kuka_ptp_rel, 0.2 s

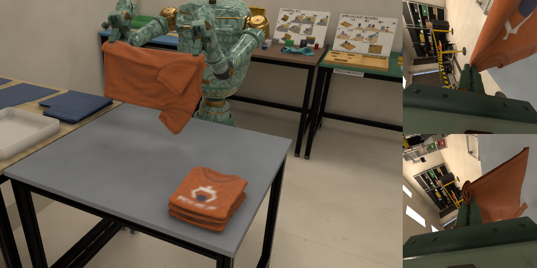R joints 74 24 -31 98 64 -96 -31, 683 -157 365, 85 27 -45, -47 1 -88, 4. L joints 67 -12 -6 94 9 -113 -48, 686 199 363, 85 27 -46, -48 0 -88, 4. Torso joints 281. Base. Camera 1804 727 686, -81 -36 -45, -42 91 3

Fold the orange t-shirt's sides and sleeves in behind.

R: PTP_REL {A1 -0.07, A2 0.17, A3 0.10, A4 0.32, A5 0.16, A6 -0.14, A7 0.13}
R: GRIP(3.4)
L: PTP_REL {A1 -0.02, A2 -0.15, A3 -0.05, A4 0.23, A5 -0.07, A6 -0.22, A7 0.02}
L: GRIP(0.0)
SET_base({forward 20.0, left 4.4, turn_left 0.01})
